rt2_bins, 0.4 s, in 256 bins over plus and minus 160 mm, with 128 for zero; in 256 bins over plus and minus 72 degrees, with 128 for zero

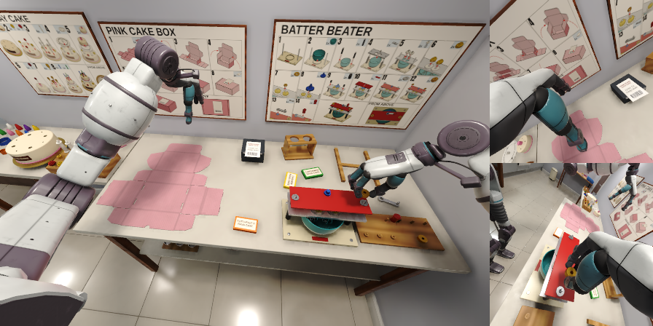R 495 -331 246, 0 -1 -100, 14 99 -1, 20, tips 21 37 153, 34 77 155, 9 78 155. L 743 286 348, 0 0 -100, -100 0 0, 119, tips 21 13 152, 30 -130 154, 6 -130 154. Base. Camera 106 9 748, 68 8 -73, 12 -99 0

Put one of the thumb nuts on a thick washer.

0 130 205 128 129 128 135 244 128 128 128 128 128 128 128 128 128 128 128 128 128 128 128 0 128 128 128 128 128 128 128 128 128 128 128 128
